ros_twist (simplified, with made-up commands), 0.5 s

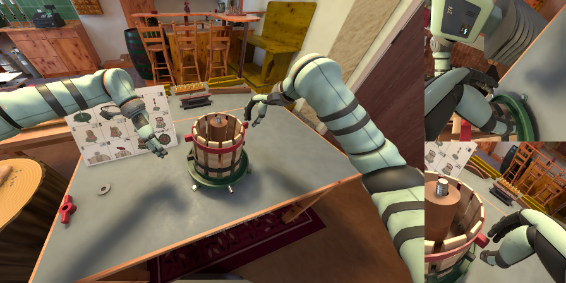R 577 -139 229, -9 22 -97, 94 34 -1, 23, tips 12 21 104, 20 57 105, 6 57 105. L 502 160 188, 13 -27 -95, 85 53 -3, 62, tips 12 -2 104, 20 -78 105, 5 -76 105. Base. Head 0 32. Camera 197 -10 517, 70 0 -71, 0 -100 -1

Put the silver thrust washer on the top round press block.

right_twist: {linear: {x: -0.064, y: -0.071, z: 0.009}, angular: {x: -0.19, y: -0.07, z: 0.17}}
right_gripper: {position: 0.023}
right_thumb: {thumb_x: 0.000, thumb_y: 0.000, thumb_z: 0.000}
right_index: {index_x: 0.000, index_y: 0.000, index_z: 0.000}
right_middle: {middle_x: 0.000, middle_y: 0.000, middle_z: 0.000}
left_twist: {linear: {x: -0.041, y: 0.204, z: -0.123}, angular: {x: 0.15, y: 0.19, z: 0.60}}
left_gripper: {position: 0.064}
left_thumb: {thumb_x: 0.000, thumb_y: 0.000, thumb_z: 0.000}
left_index: {index_x: 0.000, index_y: 0.000, index_z: 0.000}
left_middle: {middle_x: 0.000, middle_y: 0.000, middle_z: 0.000}
cmd_vel: {linear: {x: 0.000, y: 0.000}, angular: {z: 0.000}}
head: {pan: 0.00, tilt: 0.00}
